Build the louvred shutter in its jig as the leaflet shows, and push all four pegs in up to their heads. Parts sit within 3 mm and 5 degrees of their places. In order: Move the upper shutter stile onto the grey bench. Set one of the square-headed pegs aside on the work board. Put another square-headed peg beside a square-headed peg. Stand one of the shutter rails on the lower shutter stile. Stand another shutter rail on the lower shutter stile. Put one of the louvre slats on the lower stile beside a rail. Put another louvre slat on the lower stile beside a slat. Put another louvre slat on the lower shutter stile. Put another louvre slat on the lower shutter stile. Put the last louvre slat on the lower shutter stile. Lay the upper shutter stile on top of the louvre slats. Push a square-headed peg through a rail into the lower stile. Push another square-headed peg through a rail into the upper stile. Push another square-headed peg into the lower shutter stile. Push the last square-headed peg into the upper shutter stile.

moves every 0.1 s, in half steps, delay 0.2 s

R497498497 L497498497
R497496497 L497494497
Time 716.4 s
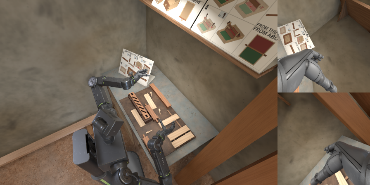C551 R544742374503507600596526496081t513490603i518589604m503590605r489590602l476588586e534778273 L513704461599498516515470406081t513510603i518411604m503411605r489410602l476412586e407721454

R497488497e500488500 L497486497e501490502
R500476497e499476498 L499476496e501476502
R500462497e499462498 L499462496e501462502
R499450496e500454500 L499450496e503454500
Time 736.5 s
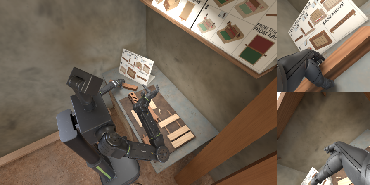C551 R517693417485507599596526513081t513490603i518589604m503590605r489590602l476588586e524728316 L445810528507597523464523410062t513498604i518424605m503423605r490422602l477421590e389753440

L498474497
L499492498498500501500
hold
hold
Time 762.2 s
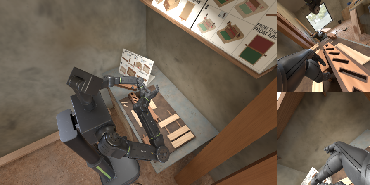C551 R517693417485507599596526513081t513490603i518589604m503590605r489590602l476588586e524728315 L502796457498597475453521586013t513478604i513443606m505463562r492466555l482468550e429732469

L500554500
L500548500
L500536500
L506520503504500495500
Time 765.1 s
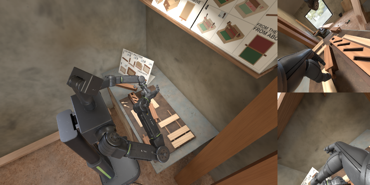C551 R517693417485507599596526513081t513490603i518589604m503590605r489590602l476588586e524728315 L512794463513598484454521586021t512483606i512436607m505464568r492467558l483468551e432731469

Lm500468507r500460512l494447512
Lt500504499m501485500r501478500
Lr501491498
L498498497500498500500t500498501i500503501m500501499r500500499l500506503
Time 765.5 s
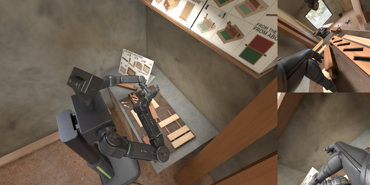C551 R517693417485507599596526513081t513490603i518589604m503590605r489590602l476588586e524728315 L512794463513598484454521586081t512509604i517412605m503417606r489419604l477425591e432731469

L498498489501490502500t500492501i500508501m500509499r500509499
L501496481501480502500t500488501i500512501m500511500r500511500l500504502
L501496474502470503500t500497501i500501500m500499500r500503500
L500494468500464504500t500494502i500500501m500498501r500501500l501500500
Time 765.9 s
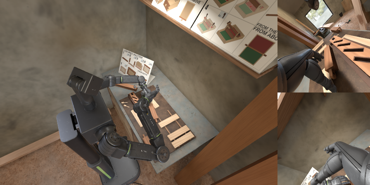C551 R517693417485507599596526513081t513490603i518589604m503590605r489590602l476588586e524728315 L512794462513598484452520585080t512508604i518415605m503415605r490416602l476420590e431731469

L502496464500460504500t500503500i500503500m500504500r500502500l501502501
L506496462500458504500t500501499i500503500m500504500
L508496463500458504500i500501499m500504499
L511496463500456504500t500499499i500502499m500502499
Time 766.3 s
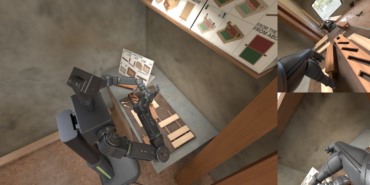C551 R517693417485507599596526513081t513490603i518589604m503590605r489590602l476588586e524728315 L512793458513598488435518574068t512500606i518420606m504419606r490422602l477421590e424732470

L514494464500456504500t500497500m500502500
L517494465499456503500t500497500
L518494464499458503500i500501500m500501500
L518496464500458504500t500494501i500503501m500503500
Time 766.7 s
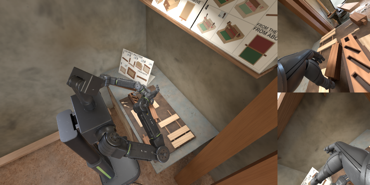C551 R517693417485507599596526513081t513490603i518589604m503590605r489590602l476588586e524728315 L514793452512599492417515553064t513501605i518424605m504423605r490423602l477422591e420731471

L519496466502456503500t500501500i500499500m499500500
L522496466502456503500t500497500i500501500m500501500e511536471
L523496468502454503500t500494500i500503500m500501500e513540462
L523496468502454503500t500489500i500506500m500503500
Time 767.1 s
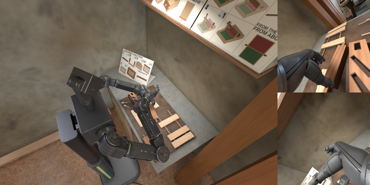C551 R517693417485507599596526513081t513490603i518589604m503590605r489590602l476588586e524728315 L518793446512599495405512530059t513497605i518426606m503425605r490423602l477422591e420734469

L520498467500456504500t500503499i500498500m500499500
L521502469500456504500t500506499
L520504470502458503500
L519510473503460505500
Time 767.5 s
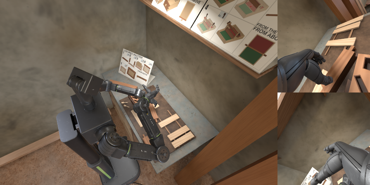C551 R517693417485507599596526513081t513490603i518589604m503590605r489590602l476588586e524728315 L522792440510599499401510503050t513491605i518429606m503426605r490423602l477422591e423741462

L513522479502470503500i500499500
L508534486502480503500
L500530493
hold
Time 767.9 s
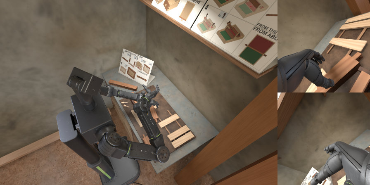C551 R517693417485507599596526513081t513490603i518589604m503590605r489590602l476588586e524728315 L525794436507600501403508479060t513497604i518424606m503424605r490423602l477422591e427748452

hold
hold
hold
L499514498
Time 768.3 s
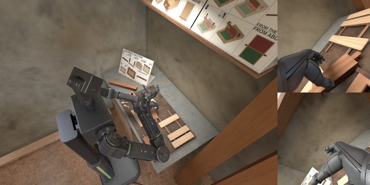C551 R517693417485507599596526513081t513490603i518589604m503590605r489590602l476588586e524728315 L526798435507600502403507475060t513497604i518424606m503424605r490423602l477422591e428750450

L499528498
L499540498
L497544499
L497540499
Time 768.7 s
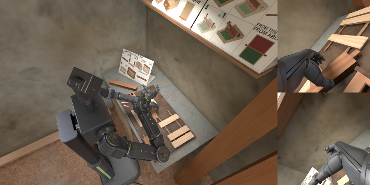C551 R517693417485507599596526513081t513490603i518589604m503590605r489590602l476588586e524728315 L526801435506600502403507475061t513497604i518424606m503424605r490423602l477422591e428750449

L497532499
L499518498
L499508498
hold
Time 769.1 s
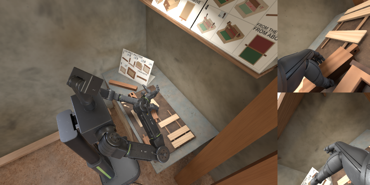C551 R517693417485507599596526513081t513490603i518589604m503590605r489590602l476588586e524728315 L526808435506600502403507475061t513497604i518424606m503424605r490423602l477422591e428751446

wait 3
Lt500497500i500502500m500503500r500503500l500502501
Lt500494500i500504500m500505500r500505500l500505501
Li500504500m500505500r500505500
Lt500495500i500504500m500505500r500505500l500505500
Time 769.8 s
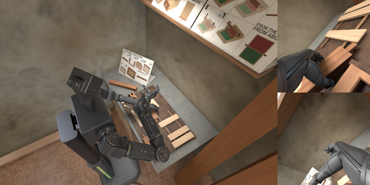C551 R517693417485507599596526513081t513490603i518589604m503590605r489590602l476588586e524728315 L526809435507600502403507475058t513496604i518425606m503426605r490425602l477423591e428752446

Lt500501500i500504500m500505500r500505500l500505500
Lt500501500i500504500m500505500r500505500l500505500
Li500505500m500505500r500505500l500505500
Li500505500m500505500r500505500l500505500
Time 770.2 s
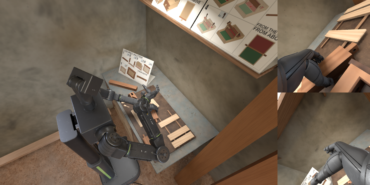C551 R517693417485507599596526513081t513490603i518589604m503590605r489590602l476588586e524728315 L526809435507600502403507475050t513494604i518430606m503432605r490432602l477431592e428752446

Li500505500m500505500r500505500l500505500
Li500506500m500505500r500505500l500505500
Li500506500m500501500r500505500l500505500
Li500506500m500499500r500501500l500505500
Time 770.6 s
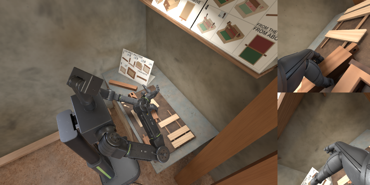C551 R517693417485507599596526513081t513490603i518589604m503590605r489590602l476588586e524728315 L526809435507600502403507475045t513495604i518436606m503438605r490437602l477437592e428752446

Lt500496500i500501499m500501499r500501500l500504500
Lt501480499i500507498m500505499r500502499l499500500
Lt502464493i499515495m500510497r500505499l500501500
Lt503455487i499521493m500511496r500506499l501502500
Lt503457487
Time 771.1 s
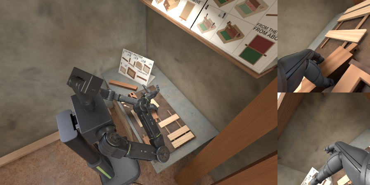C551 R517693417485507599596526513081t513490603i518589604m503590605r489590602l476588586e524728315 L526809435506600502403507475042t513495604i518440605m503440605r490440602l477441592e428752446

Lt503456486i500523492m501513496
Lr501507498
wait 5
L500496500
L499480498
L498458501499500498500
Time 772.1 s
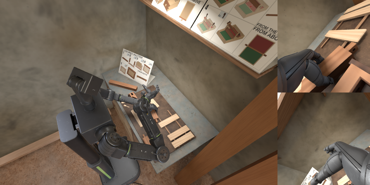C551 R517693417485507599596526513081t513490603i518589604m503590605r489590602l476588586e524728315 L526809435506600502403507475040t514493605i518440605m504441605r490441602l477440592e428752446

L495432507494498497500
L488416516487498494500e480478544
L479412531476496491500t500456486r500505499
L470416543469496486500
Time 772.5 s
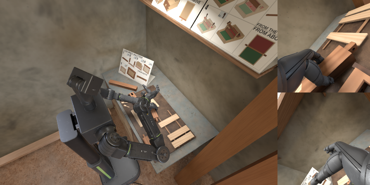C551 R517693417485507599596526513081t513490603i518589604m503590605r489590602l476588586e524728315 L526803435507600501404507475040t514493605i518440605m504441605r490441602l477441592e427751448

L464428553461496485500
L462436554459496482500
L462442554458494483500
L461446553459494482500
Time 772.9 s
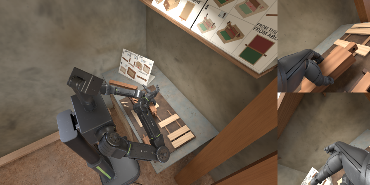C551 R517693417485507599596526513081t513490603i518589604m503590605r489590602l476588586e524728315 L521788441514598484405509471040t514493605i518440605m504441605r490441602l477441592e419745458

L459452552458494483500
L454456552459496482500
L451460554460496484500
L448464554460494484500
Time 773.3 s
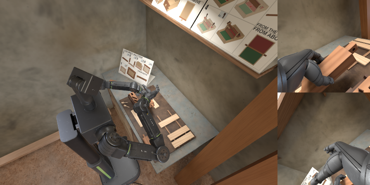C551 R517693417485507599596526513081t513490603i518589604m503590605r489590602l476588586e524728315 L515779450524588460407510466040t514493605i518440605m504441605r489441602l477441592e408737467

L445468553459494485500
L442472552458492483500
L440474549458494483500
L438478548459494482500
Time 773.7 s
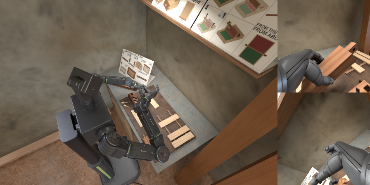C551 R517693417485507599596526513081t513490603i518589604m503590605r489590602l476588586e524728315 L506772459534573441409510460040t513493605i518440605m504441605r489441602l477441592e397728473

L437480546459494482500
L437480546459494482500t500456486i499522493r501506498l501502499
L436480544458494483500
L436482544458496483500
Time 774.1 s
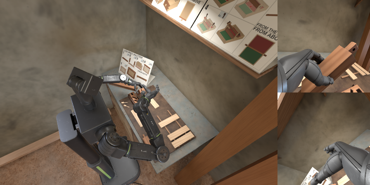C551 R517693417485507599596526513081t513490603i518589604m503590605r489590602l476588586e524728315 L496767468543552426411508454040t513493605i518440605m504441605r489441602l477441592e388730468

L436482544458496483500
L437484543459496482500e497532467
L442488539460496484500e505536465
L447494533464496486500e511536468
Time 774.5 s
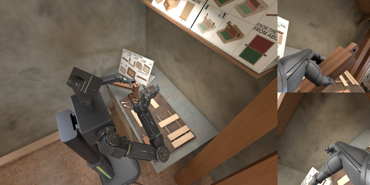C551 R517693417485507599596526513081t513490603i518589604m503590605r489590602l476588586e524728315 L485763477550527418414505450040t512493605i517440605m503441605r490441602l477440591e383734463

L459510521473498490500e516530477
L472524512482500492500r500505499
L486522504
hold
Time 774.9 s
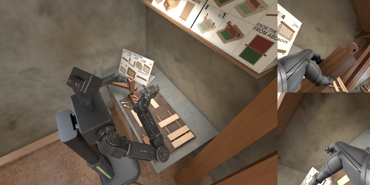C551 R517693417485507599596526513081t513490603i518589604m503590605r489590602l476588586e524728315 L476762485554505416416501446040t512493605i517440605m503441605r490441602l477440591e384740457

L500502496498500501500
hold
hold
L500502496501502497500
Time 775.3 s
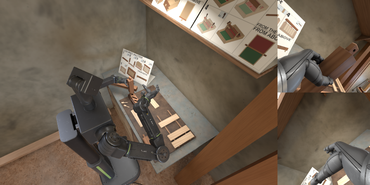C551 R517693417485507599596526513081t513490603i518589604m503590605r489590602l476588586e524728315 L474765486553500415415500447040t512493605i517440605m503440605r489440602l477440591e386742456

L501508497501504495500
L502512496501504495500
L501512497
L500510496
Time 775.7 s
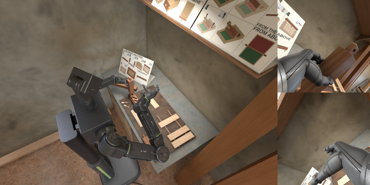C551 R517693417485507599596526513081t513490603i518589604m503590605r489590602l476588586e524728315 L474765485553499415415501447040t512493605i517440605m503440605r489440602l477440591e387743456

L498508497
L498510497
L499510498
L501514497
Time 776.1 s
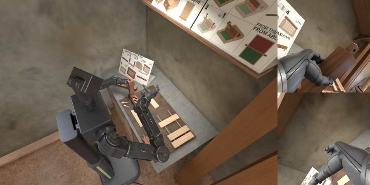C551 R517693417485507599596526513081t513490603i518589604m503590605r489590602l476588586e524728315 L474768485552499414414503448040t512493605i517440605m503440605r489440602l477440591e390744456

L500518496
L500520496
L498524497
L498524497
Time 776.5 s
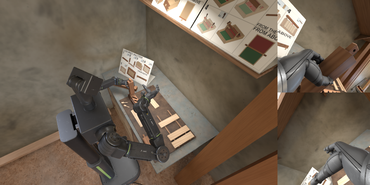C551 R517693417485507599596526513081t513490603i518589604m503590605r489590602l476588586e524728315 L474771485552499414415503448040t512493605i517440605m503440605r489440602l477440591e392744456

L500522496
hold
L501504497t502457486m500513495l500502500
hold
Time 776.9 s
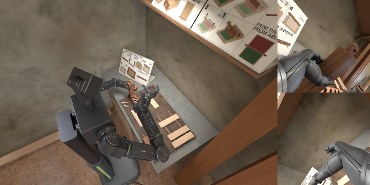C551 R517693417485507599596526513081t513490603i518589604m503590605r489590602l476588586e524728315 L474775485552499414415503448040t512493605i517440605m503440605r489440602l477440591e395746455

hold
hold
Lt500477496i500512497m500507498r500503500l500501500
Lt499500500i500501500m500501500r500500501l500499500
Lt500501500i500499500m500499500r500499500
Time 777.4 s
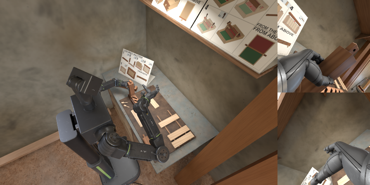C551 R517693417485507599596526513081t513490603i518589604m503590605r489590602l476588586e524728315 L474776485552499415415503448040t513493605i517440605m503441605r490440602l477440591e396746456

Lt500501500i500498500m500498500r500498499l500498500
Lt499500500i500498500m500497500r500497499l500497500
Lt499501500i500497500m500497500r500497500l500497500
L498498497t499503500i500492500m500492500r500491500l500490500
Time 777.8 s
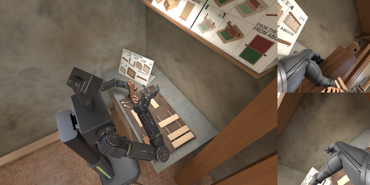C551 R517693417485507599596526513081t513490603i518589604m503590605r489590602l476588586e524728315 L474776485552499414415503448045t513496604i517438605m503438605r489438602l477438591e396746456

Lt500505500i500487500m500487500r500486500l500486500
Lt500502500i500489500
Lt500499500m501493500
Ll500499499
hold
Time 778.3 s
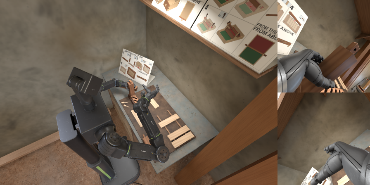C551 R517693417485507599596526513081t513490603i518589604m503590605r489590602l476588586e524728315 L474776485552499414415503448061t512500604i517426606m503426605r489425602l477424591e396746455

Lt500499500
hold
Ll499497499
hold
hold
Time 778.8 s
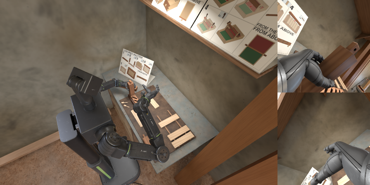C551 R517693417485507599596526513081t513490603i518589604m503590605r489590602l476588586e524728315 L474776485552499414415503448061t512498604i517424606m504424605r489423602l478425592e395746455

R501518486494496494500t500505501i500495501m500494500r500495500l500496502 L485494522
R504540475487490486500t500511501i500489501m500489500r500489500l500492504 L473490546503500501500e516470539
R507562461482486481500t500508501i500489501m500488500r500488500l500492504 L475480556515498505500e502458547
R509574453477482476500t500505500i500496500m500495500r500495500l500494503 L488472551528496512500e482458541
R509582448473480474500t500501500m500501500r500497500 L502466538537496516500
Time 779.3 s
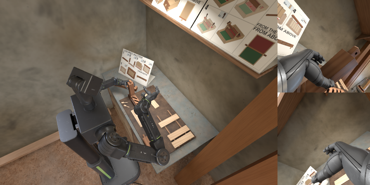C551 R517697415482512598596522515071t513497605i518580606m503581605r490582602l476582589e524728311 L472775490552500414415503448061t512498604i517424606m504424605r489423602l477424591e397744458

R508586447470480473500t500512501i500495500m500498500 L507464528542494517500
R506588443470482473500t500502500i500499500 L513464522542494517500
R503590442469484474500t500510500i500496500e486466420 L516466519542494517500
R501590442466486474500t501523497i500488500m500493500e485466430 L516468516542494517500
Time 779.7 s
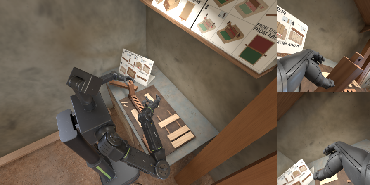C551 R518713406474532591597510524059t513505605i518576606m503578605r490577602l476578591e522725294 L472771498553524419416507447061t512498604i517424606m504424605r489423602l477424591e392737464

R498590441464488475500t500497500i500501500m500499500e485470442 L517468513542494517500
R494590439463492476500m500501500e482478450 L519468512542494517500
R490590436463496476500e482486457 L520468511542494517500
R490590436463496476500t500494499m500502500 L520470511542494517500
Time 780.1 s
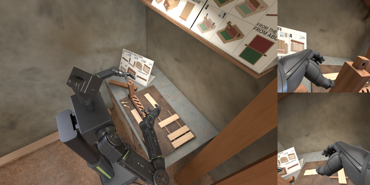C551 R518730395474554580595500531047t513513605i518572606m503574605r490577602l476578591e519720280 L475766502552550430416512447061t512498604i517424606m504424605r489423602l477424591e386730467

R489590437462496474500 L519470510541494515500
R489590437462496474500 L519470510541494515500
R489590437462498474500 L519470510542494517500
R490590439463498476500 L519468510542494517500e497416534
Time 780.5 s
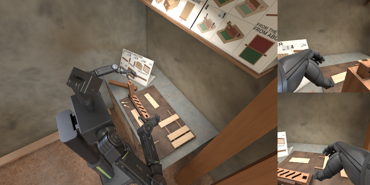C551 R517747384483575564594493534061t513503604i518576606m503576605r490577602l476578591e515718273 L479762505548571448417518448061t512498604i517424606m504424605r489423602l477424591e381721471

R490592439463498476500 L521470508542494517500
R490592439463498476500 L519472510542494517500
R487594438463496476500e484518496 L519472510542494517500
R487594438463496476500 L518470511542496517500
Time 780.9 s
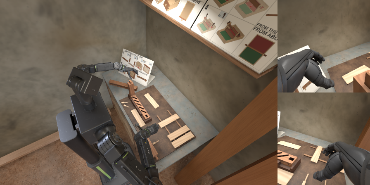C551 R516765372495589545592487538061t513503604i518576606m503576605r490577602l476578591e511720270 L483757507541587471416522450061t512498604i517424606m504424605r489423602l477424591e381707477

R487594438463496476500 L518470511542496517500
R487592443464498477500 L518472511542494517500
R489592449467498480500 L517474513543492514500
R489584462477498484500 L514476515540494514500
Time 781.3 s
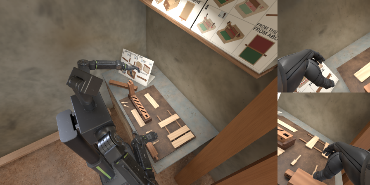C551 R514782361508597523588482543061t513503604i518576606m503576605r490577602l476578591e507724269 L486753510532595496415526454061t512498604i517424606m504424605r489423602l477424591e383698480

R495572475485500490500 L511480515536494514500
R496544489e495516512 L507482512529496511500
R500520496 L505486509523496507500
R499504498
